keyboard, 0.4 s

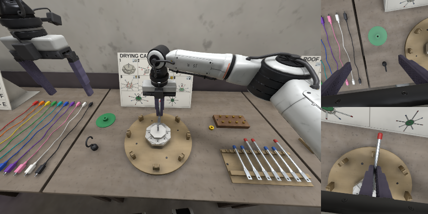R -4 377 361, 0 100 0, 100 0 -4, 7. L -321 219 316, 0 100 0, 100 0 -4, 128. Base. Camera 1227, 0 68 73, 100 0 0

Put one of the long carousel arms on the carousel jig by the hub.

R> a2 f6 x7
